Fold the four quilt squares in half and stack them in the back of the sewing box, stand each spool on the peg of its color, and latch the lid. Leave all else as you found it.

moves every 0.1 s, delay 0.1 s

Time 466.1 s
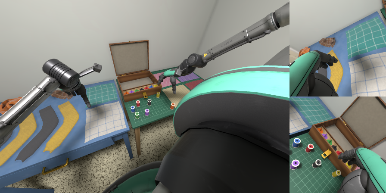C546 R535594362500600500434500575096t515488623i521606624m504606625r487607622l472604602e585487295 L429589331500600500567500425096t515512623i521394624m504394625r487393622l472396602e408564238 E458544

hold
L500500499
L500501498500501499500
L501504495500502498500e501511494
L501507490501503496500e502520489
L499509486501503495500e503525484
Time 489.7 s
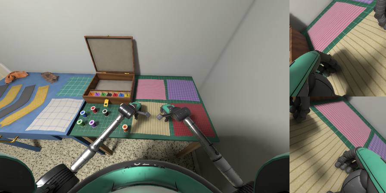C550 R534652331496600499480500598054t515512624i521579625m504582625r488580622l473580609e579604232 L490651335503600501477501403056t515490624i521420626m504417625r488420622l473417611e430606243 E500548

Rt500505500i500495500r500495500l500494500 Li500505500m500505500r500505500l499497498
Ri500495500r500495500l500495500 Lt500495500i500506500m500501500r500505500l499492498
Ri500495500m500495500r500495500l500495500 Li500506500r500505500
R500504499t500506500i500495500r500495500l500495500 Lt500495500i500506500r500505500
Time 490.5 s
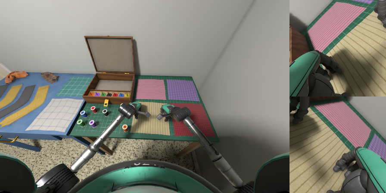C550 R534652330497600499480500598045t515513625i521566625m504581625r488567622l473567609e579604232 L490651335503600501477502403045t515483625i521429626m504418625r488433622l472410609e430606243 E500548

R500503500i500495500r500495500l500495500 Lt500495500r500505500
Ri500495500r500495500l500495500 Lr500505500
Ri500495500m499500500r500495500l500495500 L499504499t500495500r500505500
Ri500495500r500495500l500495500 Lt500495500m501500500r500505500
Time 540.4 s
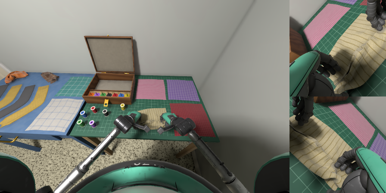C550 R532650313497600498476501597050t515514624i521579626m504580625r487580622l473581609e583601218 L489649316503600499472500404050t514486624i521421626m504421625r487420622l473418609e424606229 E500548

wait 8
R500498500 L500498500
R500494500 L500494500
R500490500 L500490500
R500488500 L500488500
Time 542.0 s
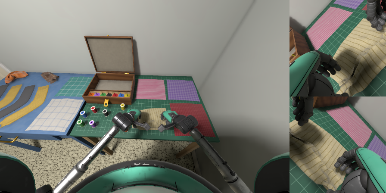C550 R532643313497600498476501597050t515514624i521579626m504580625r487580622l473581609e584601219 L489642316503600499472500404050t514486624i521421626m504421625r487420622l473418609e424605230 E500548

R500490500 L500490500
hold
hold
hold
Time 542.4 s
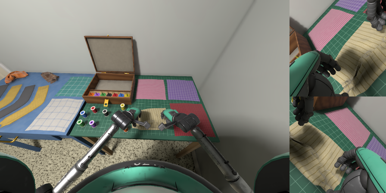C550 R532640313497600498476501597050t515514624i521579626m504580625r487580622l473581609e584601219 L489639316503600499472500404050t514486624i521421626m504421625r487420622l473418609e424606230 E500548

R500499503t500501500i500499500r500498500l500499500 L500500502500499500500t501498500i500502500m500502500r500502500l500502500
R500499507t500506499i500497499m500499500 L500500505
R500500511t500502500i500499500m500498500l500499500 L500500508500498500500
R500501514t500503500i500498500m500499500 L500500510500497500500
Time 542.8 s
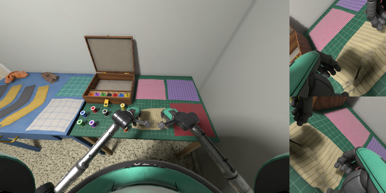C550 R532640316497600498476501597045t515518624i521577625m504579625r487578622l473580609e584602222 L489640318503600499474500403046t515484624i521423626m504423625r487422622l473420609e426606231 E500548

R500501516501500500500t500499500i500501500m500499500 L500500511500496500500
R499500517t500499500 L500501512500496500500
R499501517i500501500 L499502512500496500500
R500502517 L499502513500496500500
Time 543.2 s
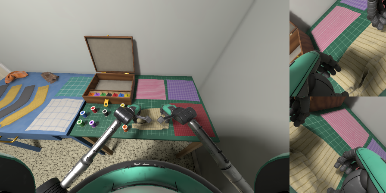C550 R531641323497600499476501597046t515517624i521578625m504578625r487578622l473580609e582603228 L489640323503600499479500402046t515484624i521423626m504423625r487422622l473420609e429606235 E500548

R500502517 L500503512500495500500
R500502516501501500500 L500504511501495500500
R500502515 L500503511501496500500
R500503514 L500504511500496500500
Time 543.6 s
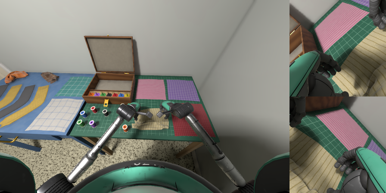C550 R532642330498600499477500597046t515516624i521578625m504578625r487578622l473580609e580604234 L489642328503600500486500401046t515484624i521423626m504423625r487422622l473420609e432607237 E500548

R501505514 L500505511e501499510
R501507514 L500507511500498500500e496498511
R500510512 L499510509e496498509
R500513509 L500512507e495498507
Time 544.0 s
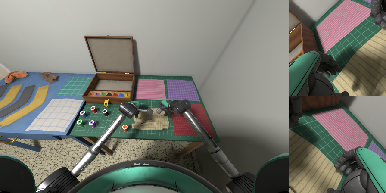C550 R532645336498600499477500597046t515516624i521578625m504578625r487578622l473580609e578604238 L489645333503600499489500401046t515484624i521423626m504423625r487422622l473420609e432606242 E500548

R500513505 L500512503e495499504
R500512501 L500511501
R500510499 L500509500
R500507499 L500506499
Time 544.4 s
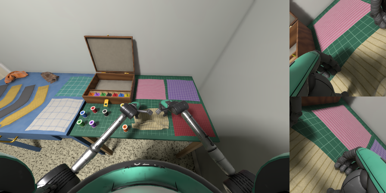C550 R532650337498600499477500597046t515516624i521578625m504578625r487578622l473580609e577604239 L489650334503600499489500401046t515484624i521423626m504423625r487422622l473420609e431606243 E500548

hold
L500501500
hold
hold
hold
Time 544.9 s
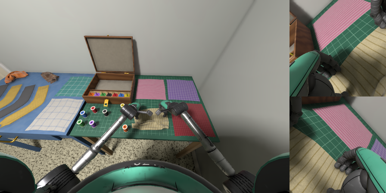C550 R532651337498600500477500597046t515516624i521578625m504578625r487578622l473580609e577604238 L489651334503600499489500401046t515484624i521423626m504423625r487422622l473420609e431606243 E500548

R500500500
R500501500 L500500500
L500501500
R500501500 L500502500
R500502500
L500502499m500499500
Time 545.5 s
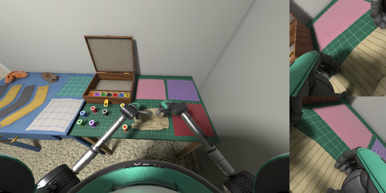C550 R532652337498600500477500597046t515516624i521578625m504578625r487578622l473580609e577604238 L489651334503600500489500401045t515484624i521423626m504423625r487422622l473420609e431606243 E500548

R500502500
hold
hold
Rt500504500i500496500m500496500r500495500l500496500 Lt500496500i500505500m500504500r500505500l500504500
Rt500505500i500495500 Lt500495500l500505500
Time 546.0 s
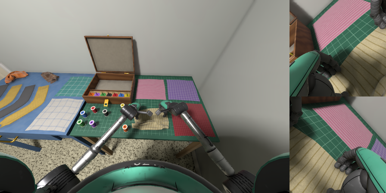C550 R532652338498600500477500597046t515516624i521578625m504578625r487578622l473580609e577604239 L489651334503600500489500401046t515484624i521423626m504423625r487422622l473420609e431606243 E500548

Ri500495500m500496500r500494500l500496500 Li500505500m500505500r500506500l500505500
Ri500495500m500496500r500494500l500496500 Lt500496500i500506499m500505500r500506500l500505500
R500501500t500505500i500495500m500496500r500494500l500496500 Lt500496500m500504500r500506500l500505500
Ri500495500m500496500r500494500l500496500 Li500506500m500505500r500506500l500505500
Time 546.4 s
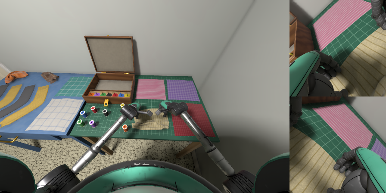C550 R532652338498600499477500597039t515517624i521571625m504573625r487570622l472574609e577604239 L489651334503600500489500401036t515479624i521426625m504429625r487430622l473427609e431606243 E500548

Rt501500500i500495500m500496500r500494500l500495500 Lt500496500i500504500r500506500l500505500
Ri500495500m500496500r500494500l500495500 Lt500496500i500504500m500505500r500506500l500505500
Ri500495500m500496500r500494500l500495500 Lt500496500i500505500m500505500r500506500l500505500
Ri500495500m500495500r500494500l500495500 L499501499t500495500i500504500m500501500r500506500l500505500
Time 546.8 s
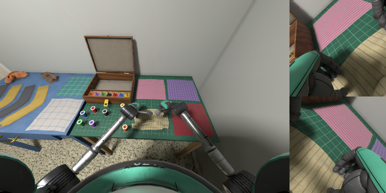C550 R532652337498600499477500597034t515517624i521564626m504567625r487561622l472568609e577604239 L489651334503600500489500401027t515474624i521433625m504431626r487439622l472434609e431606243 E500548

Rt500501500i500494500m500495500r500494500l500495500 Lt500495500i500504500r500506499l500505500
Ri500494500m500495500r500494499l500494500 Lt500495500i500505500m500499500r500506499l500505500
Ri500494500m500495500r500494499l500494500 Lt499495500i500505500r500506500l500505500
Ri500493500m500495500r500494500l500494500 L500502500t499495500i500505500r500505500l500505500
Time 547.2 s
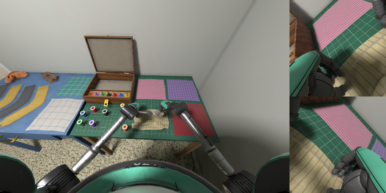C550 R532652338498600500477500597028t515517625i521559626m504561625r487554621l472561609e577604239 L489651334503600500489500401018t515468624i521439625m504431625r487446622l472440609e431606243 E500548

R500502499i500492499m500495500r500495500l500494500 Lt500495500i500505500r500505500l500505500
Ri500491499m500495500r500495500l501494500 Lt500495500i500505500r500505500l500505500
Ri500492498m500495500l501494500 L500501499t500494500i500507500r500504500l500505500
Rt500506500i499498500m500499500r501500500 L500501499t500495500i500508499l500506500
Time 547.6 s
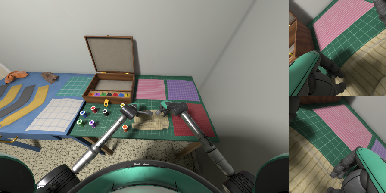C550 R532652338498600500477499597020t515518625i522549625m504557626r487548622l472553610e577604238 L489651334503600500489500401011t515463625i521442627m504431625r487452622l472447609e431606243 E500548

Rt500512499i499498499m500498499r501500500l500497500 Lt500494500i500502499
Rt500513498i499497499m500497498r500499500l500497500 Lt500494500
Rt500510499i500496499m500495499 Lt500494500
Rt500507499i500496499m500495499 Li500502500m500501500r500496500l500498500
